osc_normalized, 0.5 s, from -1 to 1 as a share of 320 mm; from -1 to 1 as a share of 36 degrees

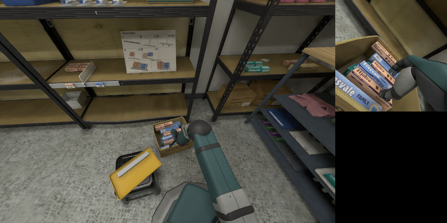R 448 465 205, 14 7 -99, 59 80 14, 57, tips 15 11 124, 21 83 126, 4 83 126. Base. Head 35 49. Camera 4 218 1129, 54 38 -75, 58 -81 0

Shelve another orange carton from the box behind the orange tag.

[0.121, -0.078, -0.063, -0.224, 0.099, -0.014, 0.02, -0.001, 0.014, 0.000, 0.000, -0.013, 0.000, 0.000, -0.018, 0.001, 0.000, 0.000, 0.000, 0.000, 0.000]
